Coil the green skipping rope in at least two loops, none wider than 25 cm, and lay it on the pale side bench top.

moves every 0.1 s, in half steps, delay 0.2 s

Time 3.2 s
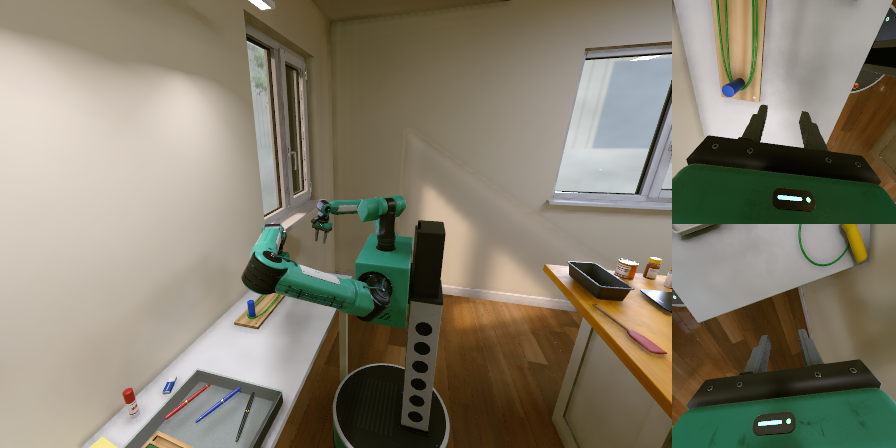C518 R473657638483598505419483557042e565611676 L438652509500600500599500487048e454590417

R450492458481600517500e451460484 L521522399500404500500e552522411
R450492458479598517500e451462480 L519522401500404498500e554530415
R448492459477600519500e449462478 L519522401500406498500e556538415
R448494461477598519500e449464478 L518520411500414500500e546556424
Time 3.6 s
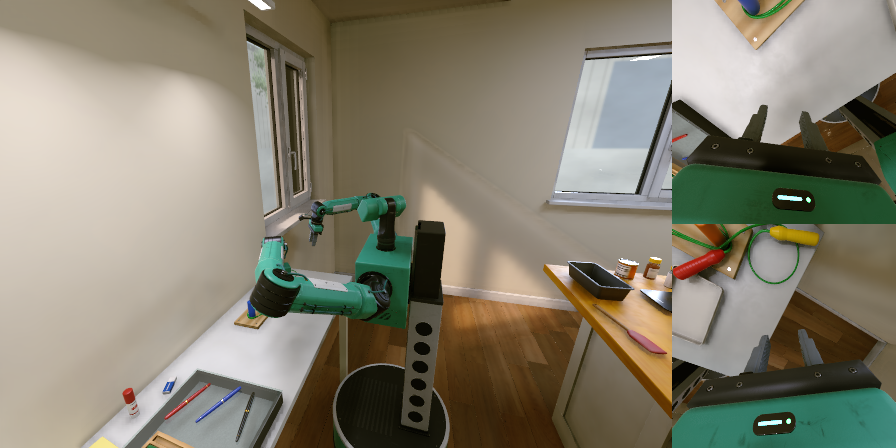C518 R461656629476597507482488598042e555602672 L442657487500600500582500557048e466595397

R448498463475598519500e449468476 L516518421500424500500e539566434
R441514473471596523500e451480478 L513514435498438500500e534556450
R433534487467594526500e453494484 L510510451498454500500
R428562510467586528500e454524500 L507504476498476500500
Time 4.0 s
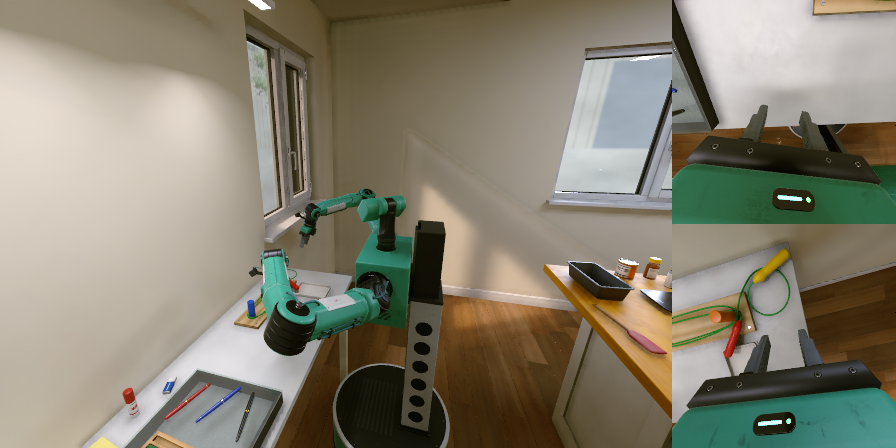C518 R449656621468594509552509585042e544596667 L446661470500600501539499592048e476608382

R425582528469576530500e457556514
R430586535471564529500
R440578535473552525500 L502498502500500500500
R453560526479538521500
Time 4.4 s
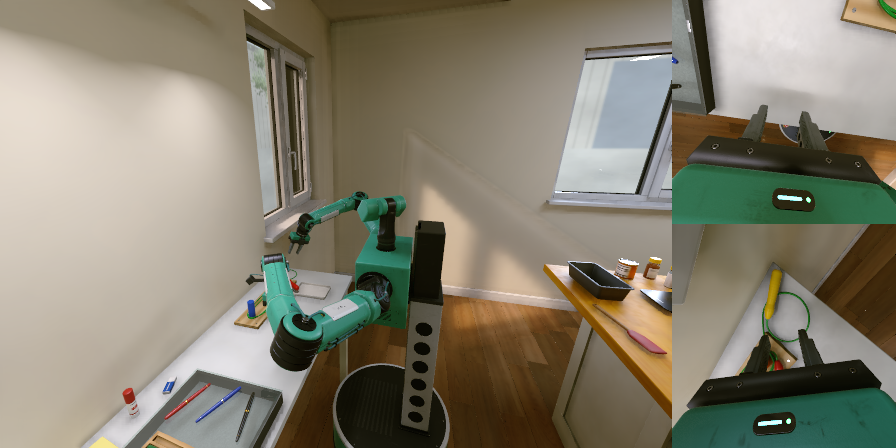C518 R433672625456589510584537539042e535604668 L446662467500600500529500596048e478611380

R469542520485528517500
R485522513493516510500
R496506506
hold
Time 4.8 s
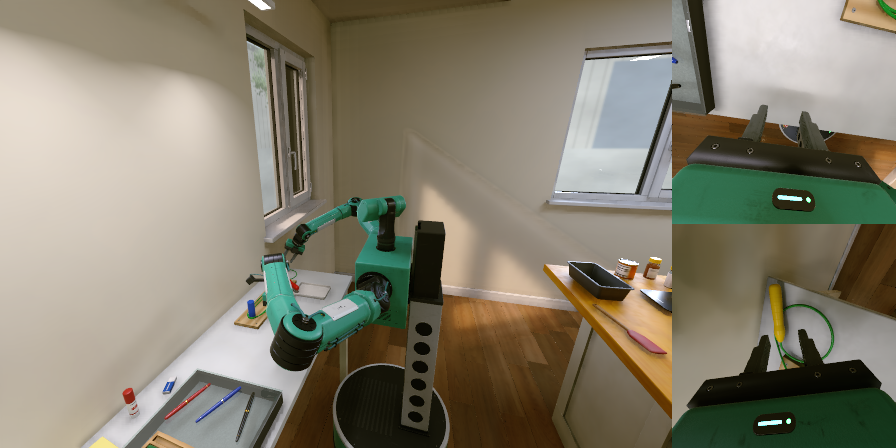C518 R426682629448585510585550515042e532611669 L446662467500600500529500596048e478611380

R502498500500500500500
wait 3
R504496500 L504498500
hold
hold
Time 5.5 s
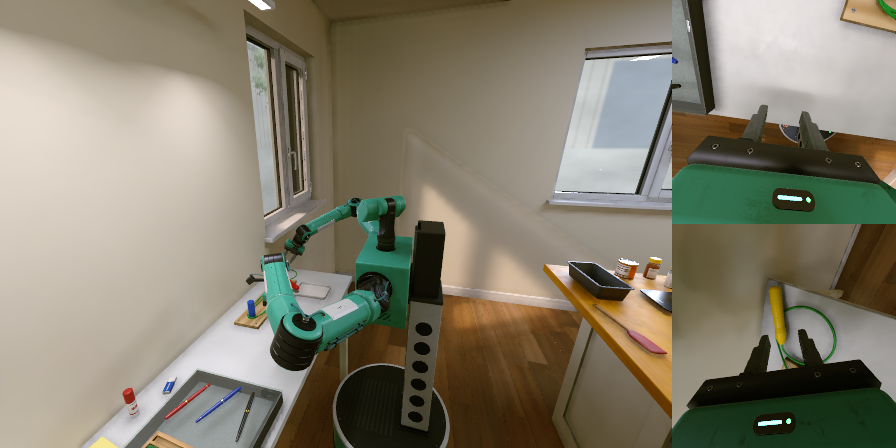C518 R426682630448585510585550515042e532611669 L446662467500600500529500596048e478611380

hold
R484518503
R468536504500500498500
R462542506500500496500e455508484 L500498500
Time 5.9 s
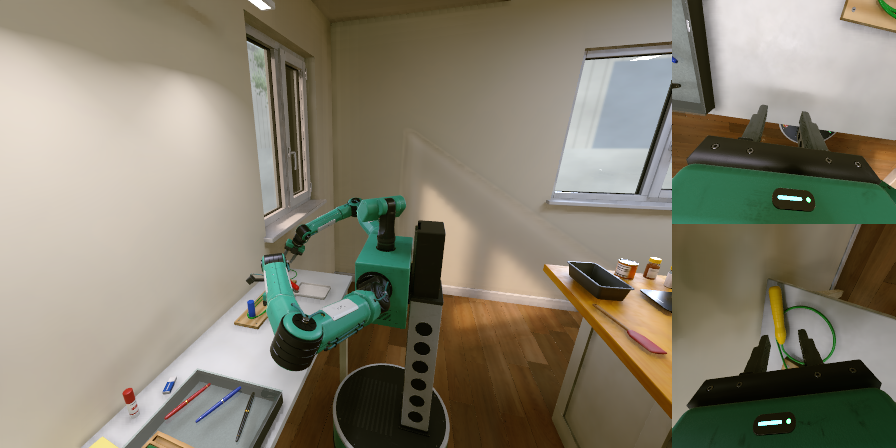C518 R424684630448585510585550515042e530611669 L447662467500600500529500596048e478611380

R464540504498500496500
R468540504498500492500
R470540503497498486500
R474538503497500480500
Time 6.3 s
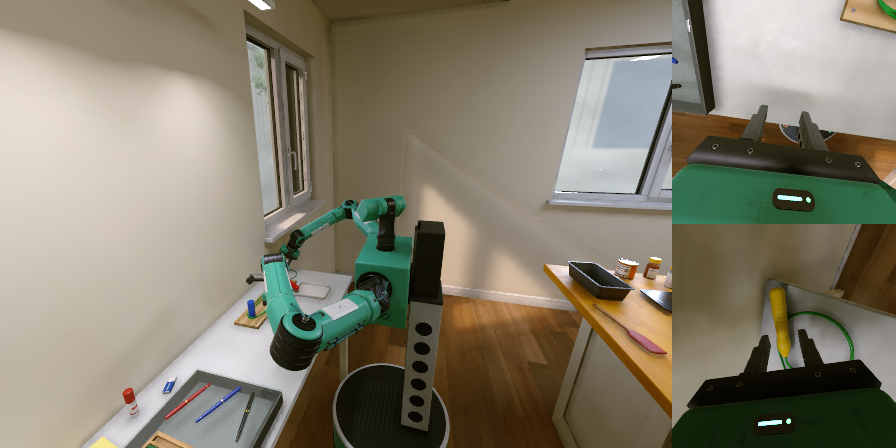C518 R415695631453588509588545514042e521614666 L446661467500600500529500596048e478611380

R480534501495500478500
R490518498495500486500
R498510500
R498508500500500500500
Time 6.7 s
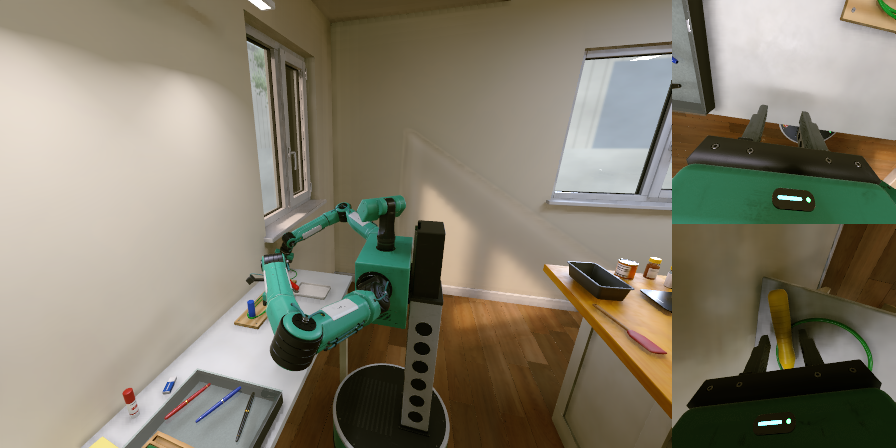C518 R412699631465593506593534514042e513617662 L447661467500600500529500596048e478611380

hold
hold
R500508500500500504460
R500508500500500504460
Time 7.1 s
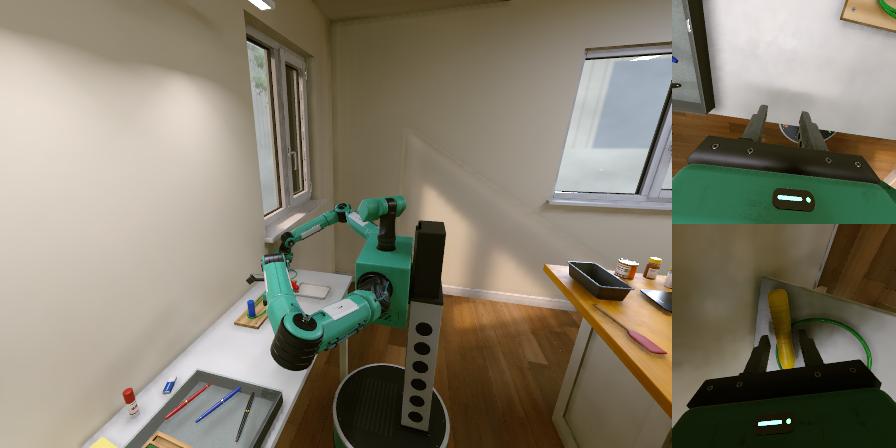C518 R412699631466594507593533514042e512617661 L447662467500600500529500596048e478611380

R498508500500500502460
R498502500500500502478
hold
hold
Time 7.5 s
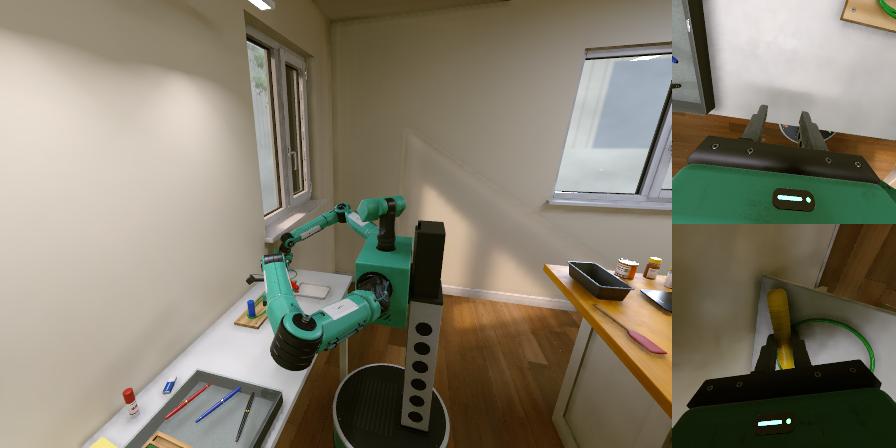C518 R411700631465594507593534514021e512617661 L446662467500600500529500596048e478611380

hold
hold
R524476503505502516500
R544446500507502530500e568470531
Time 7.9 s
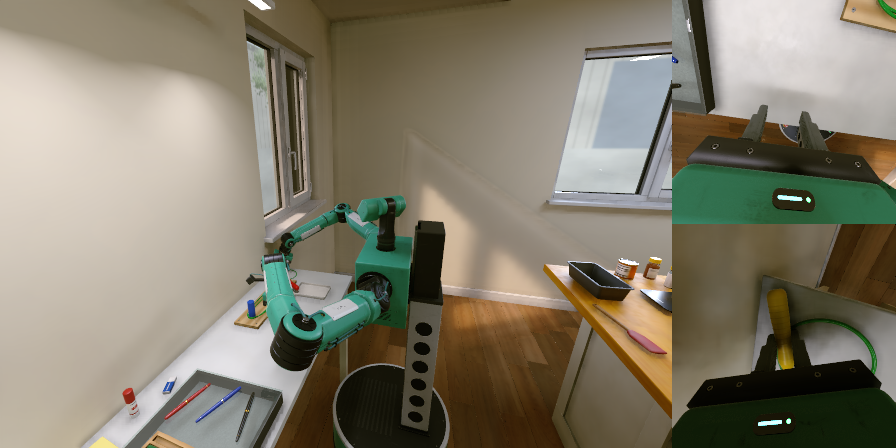C518 R412700631464593507593535514021e512617661 L446662467500600500529500596048e478611380

R562416491505498528500e580462530
R567406481505496514500
R558398467508492500500
R546392454510488492500e526446491
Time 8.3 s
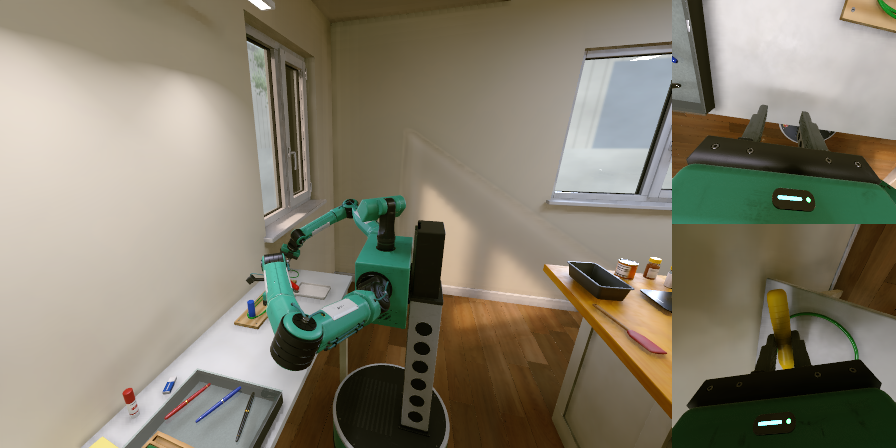C518 R423685629449585510586549516021e528610668 L447661467500600500529500596048e478611380

R537388446511484487500e509438480
R531386442511482487500e501438472
R527386439511482487500e494440468
R523388435509482488500e486442463
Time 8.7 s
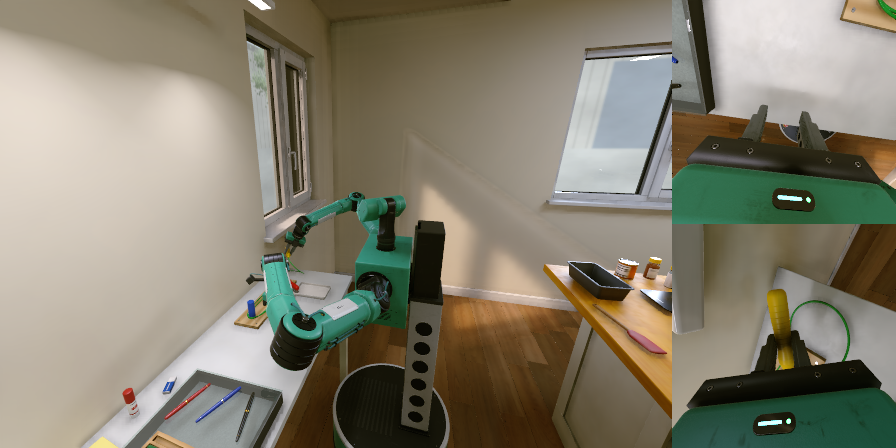C518 R431662619453588512586542529021e532598664 L446662467500600500529500596048e478610380

R512396423507482490500e476442455
R500404412506484494500e465442446
R485416403504488498500
R475426399502490502500
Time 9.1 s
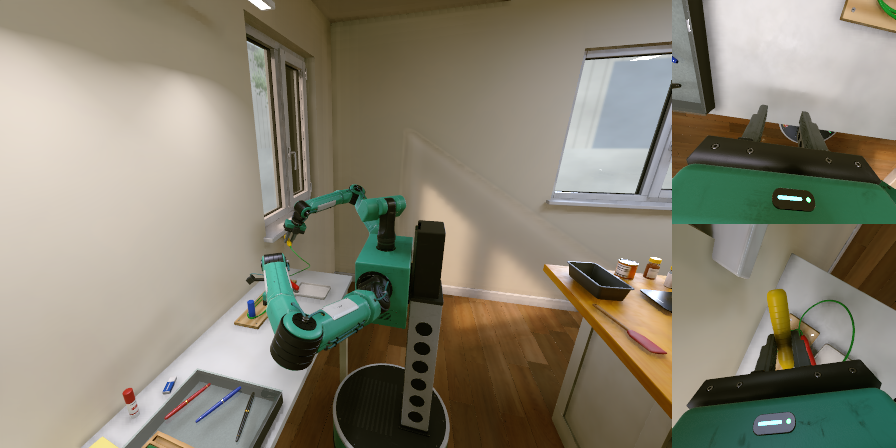C518 R432637600458590512584533543021e528585655 L446662467500600500529500596048e478610380

R471432395500492504500
R471432395500492504500
R473432395500492506500e456460420
R473432395500492506500e460462416
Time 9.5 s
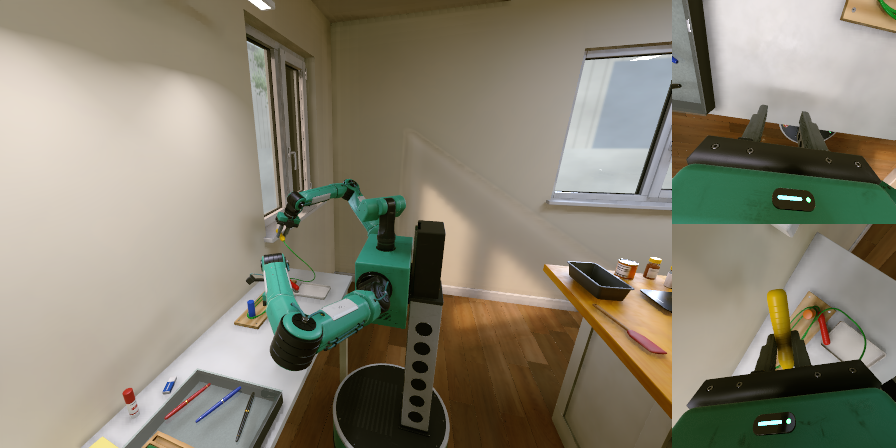C518 R427624580456589510581534548021e517576640 L446662467500600500529500596048e478610380

R471432397500492506500e458468414
R471434397500492504500
R473438407500492504500
R478446419500494504500
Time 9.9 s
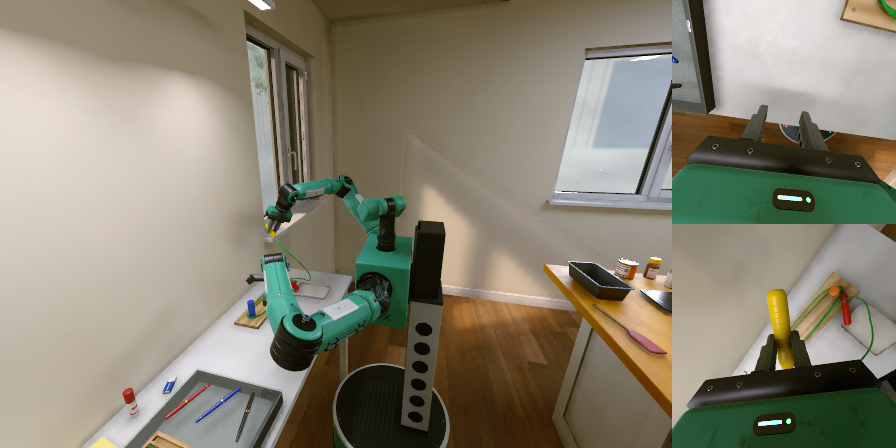C518 R420610558453588508577536553021e509568621 L446662467500600500529500596048e478610380

R483456437500496506500
R488466451500496504500
R495480474
hold
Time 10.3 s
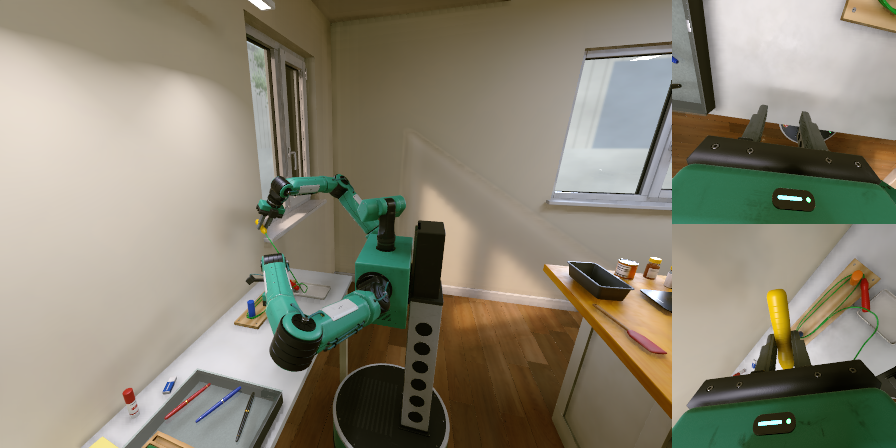C518 R415600543450586507574538556021e504566608 L446662467500600500529500596048e478610380

hold
hold
hold
hold
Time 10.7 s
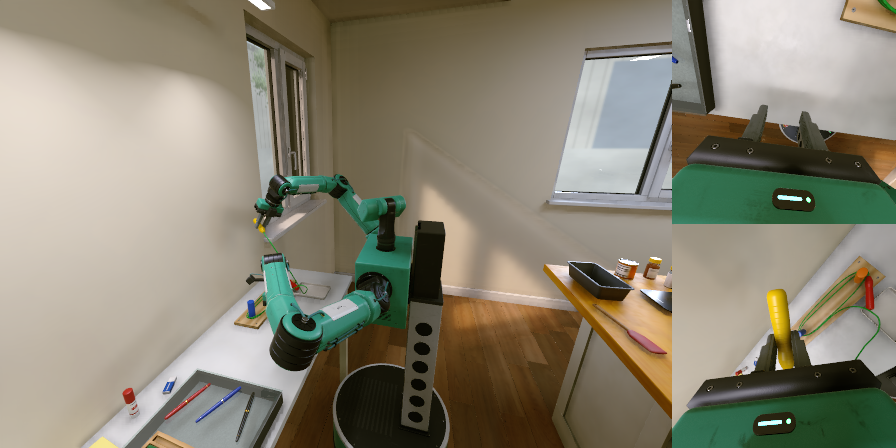C518 R415600542450586506574538556021e504566607 L446662467500600500529500596048e478610380

hold
R504496502 L502494502
R504490502e500490498 L502488502e496490502
R504482502e498482498 L502482502e496482502
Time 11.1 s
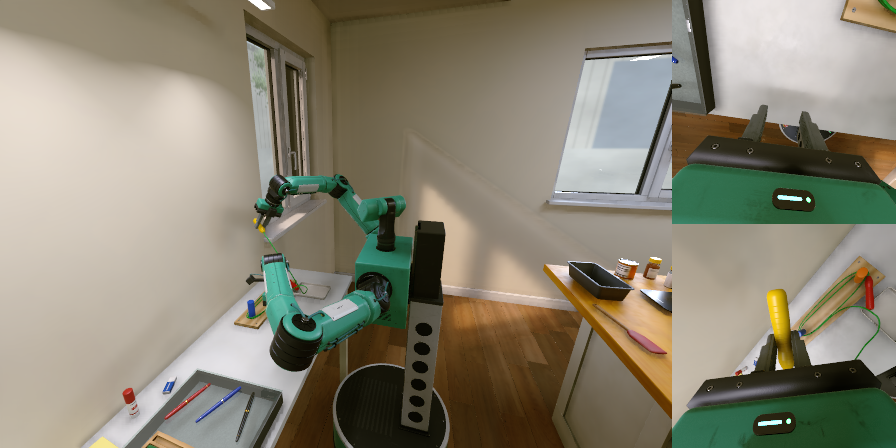C518 R415600542450586507574538556021e504566607 L446661467500600500529500596048e478610380

R504474502e498478498 L504476500e498476502
R504470502e496474498 L504470500e498470502
R502462502e496466498 L502462502e498464502
R502456502e496462498 L502456502e496458502
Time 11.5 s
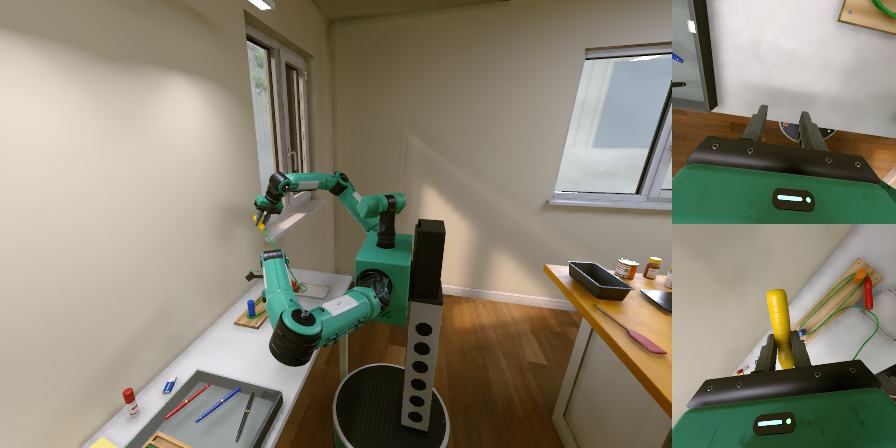C518 R415594542450586507574538556021e504561607 L446655467500600500529500596048e478605380

R504452502e498460496 L502452502e498456502
R504448502e498460496 L502448502e498456502
R504450502e498460496 L504450500e498458502
R502454502e496460496 L504454500e498458502
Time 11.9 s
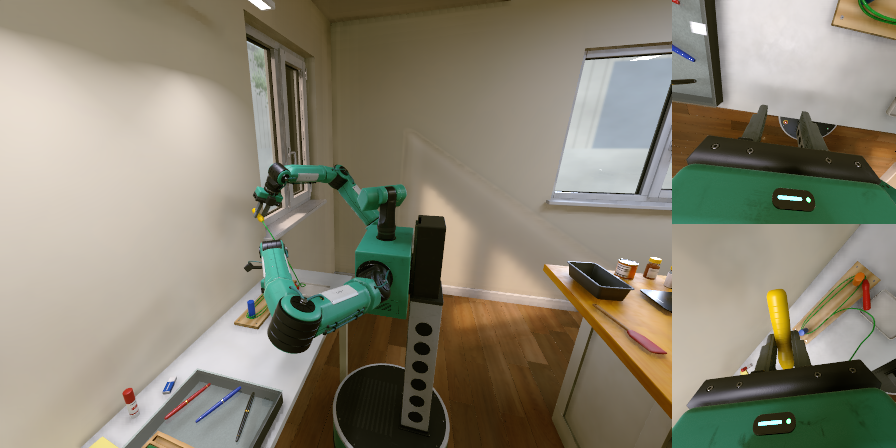C518 R415583542450586507574538556021e504552606 L446645467500600500529500596048e478596380

R502456502e496460498 L502456502e498458502
R502458502e496462498 L502458502e496458502
R504456502e496462498 L502458502e498458502
R504458502e496462498 L504460502e498460502
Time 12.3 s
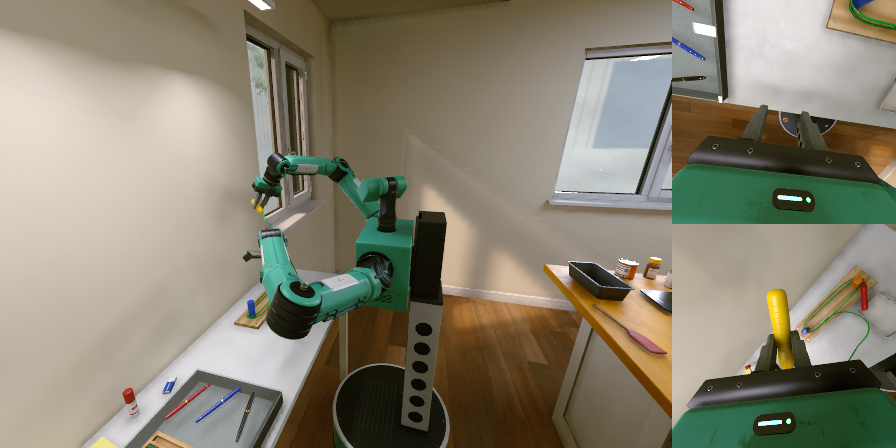C518 R415575542450586507574538556021e504542606 L446637467500600500529500596048e478587380

R504458502e496462498 L504456502e498458502
R504458502e496462498 L502458500e498458502
R504456502e496462498 L502456500e498458502
R502458502e496460498 L504456502e498460502
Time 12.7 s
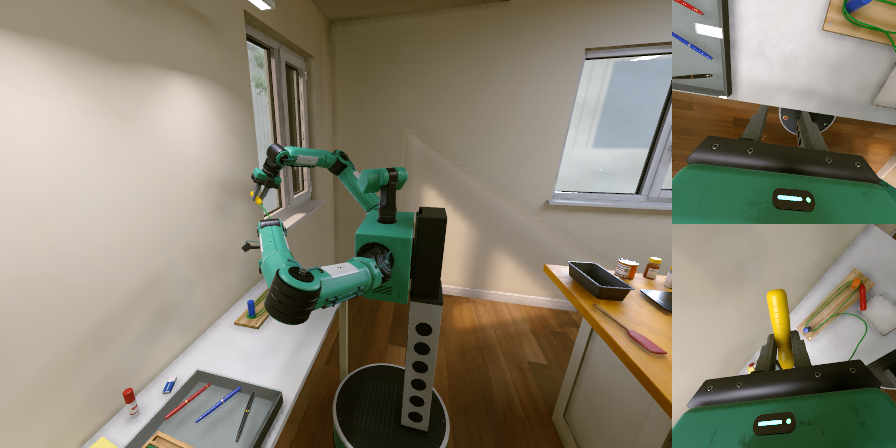C518 R415566542450586507574538556021e504534606 L446628467500600500529500596048e478578380

R502456502e496460496 L504454502e496458502
R504456502e496460498 L502458502e498458502
R504456502e496460498 L502458502e498456502
R504456502e496460498 L504456502e498456502
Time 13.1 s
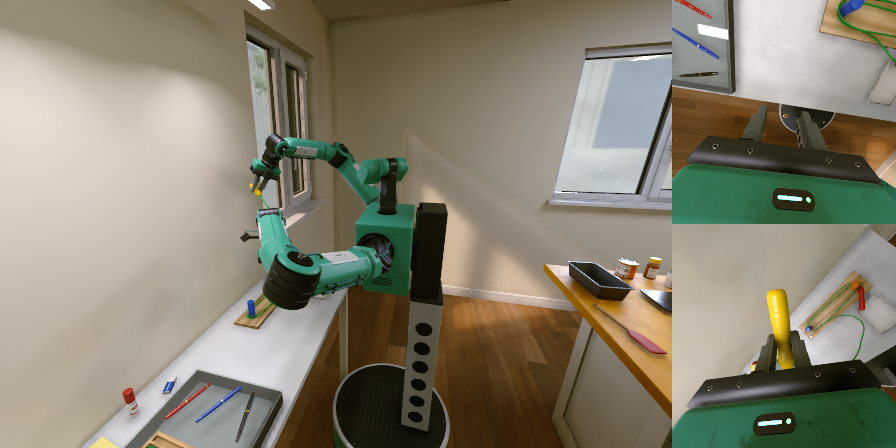C518 R415557542450586507574538556021e504524606 L446619467500600500529500596048e478569380

R504456502e496460498 L504456502e498458502
R504454502e496460496 L502454500e498458502
R504456502e496460498 L502454500e498458502
R504458502e496460498 L504456502e498456502
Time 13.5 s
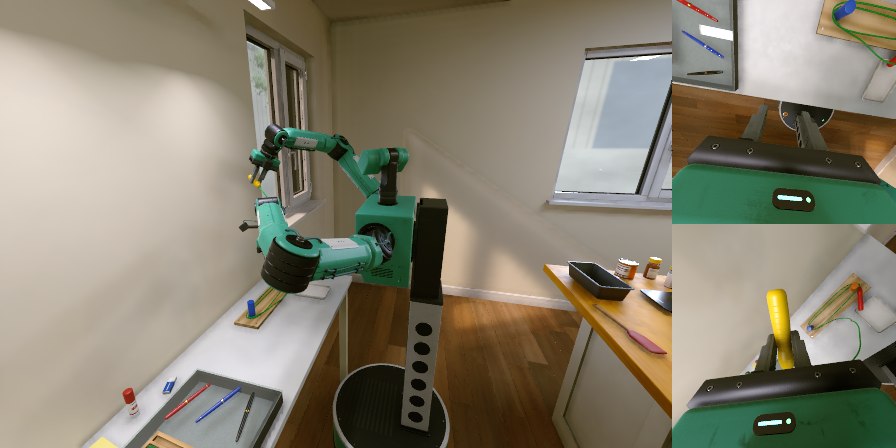C518 R415548542450586507574538556021e504515606 L446610467500600500529500596048e478560380

R504456502e496460498 L504458502e496456502
R504452502e496460496 L502454502e496456502
R504454502e496460496 L502454502e498456502
R504456502e496462496 L504456502e498458502
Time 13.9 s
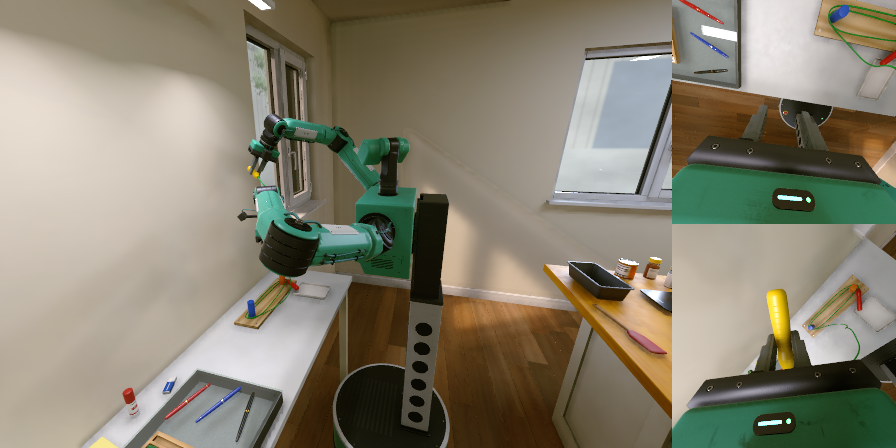C518 R415537542450586507574538556021e504506606 L446599467500600500529500596048e478551380

R504460502e496462498 L504458502e498460502
R504458502e496462498 L504458502e496460502
R504458502e496462498 L502458502e498458502
R504458502e496462498 L502458500e498458502
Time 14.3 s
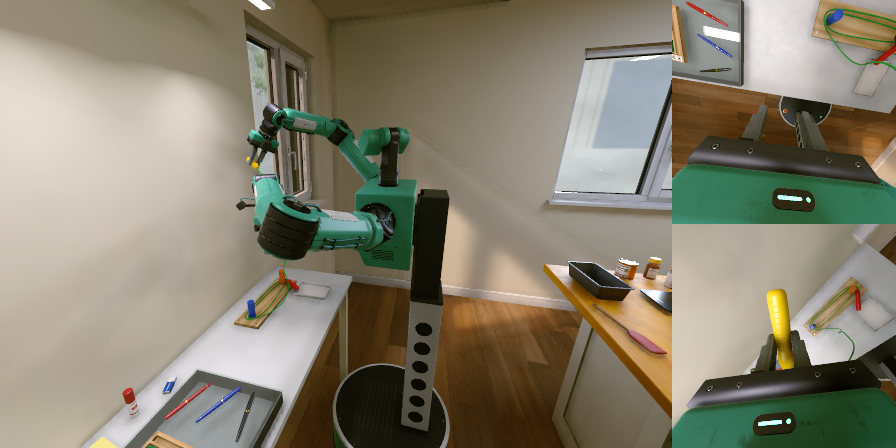C518 R415529542450586507574538556021e505497606 L446591467500600500529500596048e478542380

R504456502e496460496 L504456500e498458502
R504456502e496460496 L504456502e496458502
R504456502e496462498 L504456502e496458502
R504456502e496462498 L502458502e496458502
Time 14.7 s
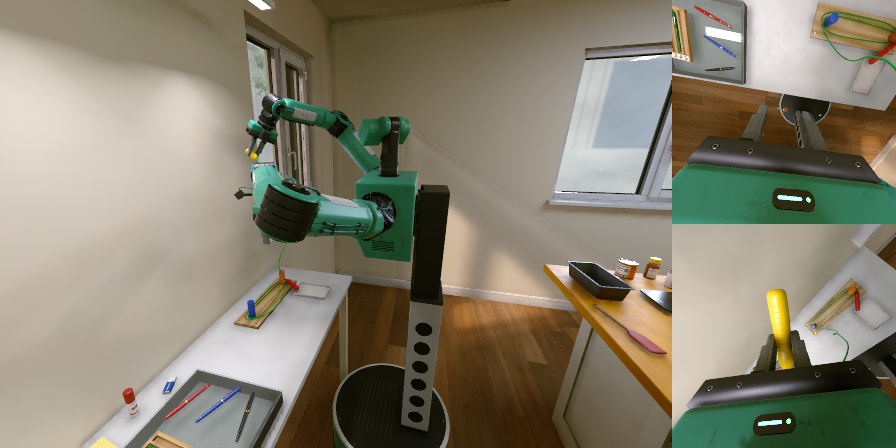C518 R415521542450586507574538556021e505488606 L446583467500600500529500596048e478533380

R504458502e496462498 L504458502e498458502
R504458502e496462498 L504456502e498458502
R504458502e496462498 L504458502e498458502
R504462502e496462500 L502462502e496460502
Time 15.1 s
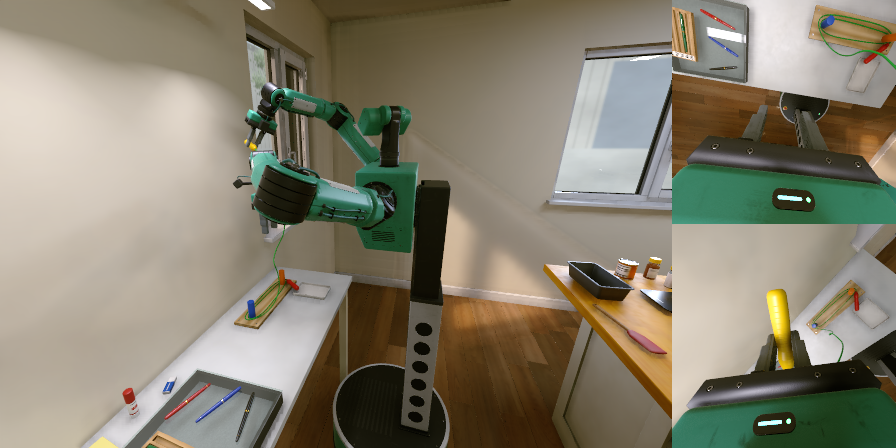C518 R415512541450586507574538556021e504479606 L446574467500600500529500596048e478524380

R504470502e494464500 L504470502e496462502
R504478504e494476500 L504478502e498472502
R504484502e496488498 L502484502e498484502
Re496496496
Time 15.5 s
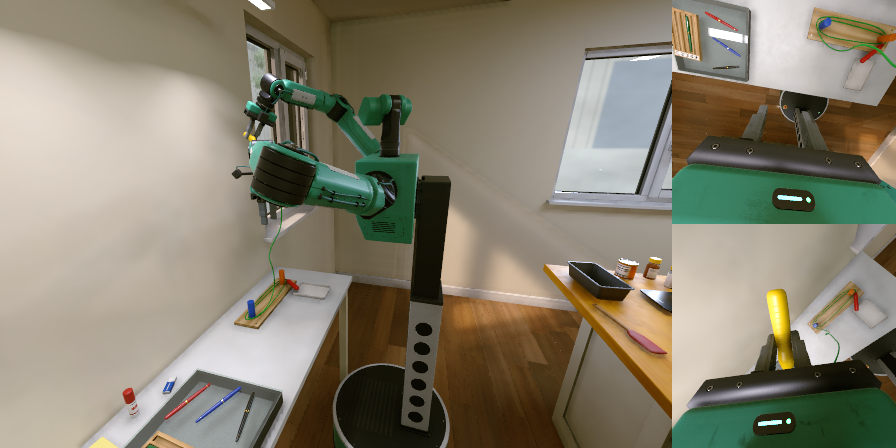C518 R415506542450586507574538556021e504471607 L446568467500600500529500596048e478516380

R504494502
hold
hold
R493476480499498512500
R478452455497498524500 L504496502
